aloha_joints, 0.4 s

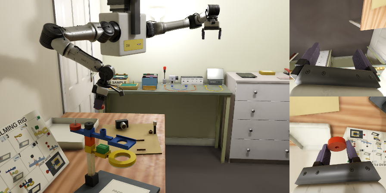R joints 36 92 -71 120 70 -78 -12, 265 -521 287, -24 -21 -95, 71 -70 -2, 46. L joints 103 53 -87 101 -79 97 -26, 522 280 592, 4 -7 -100, -97 -25 -2, 94. Torso joints 735. Base. Camera 1199 -1383 691, -57 77 -28, 81 59 0
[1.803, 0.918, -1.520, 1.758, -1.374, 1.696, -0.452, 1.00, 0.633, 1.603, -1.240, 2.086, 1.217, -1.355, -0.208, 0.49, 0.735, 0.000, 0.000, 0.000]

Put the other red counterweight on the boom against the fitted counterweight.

[1.803, 0.918, -1.520, 1.758, -1.374, 1.696, -0.452, 1.00, 0.666, 1.631, -1.166, 1.844, 1.272, -1.330, -0.687, 0.40, 0.735, 0.000, 0.000, 0.000]
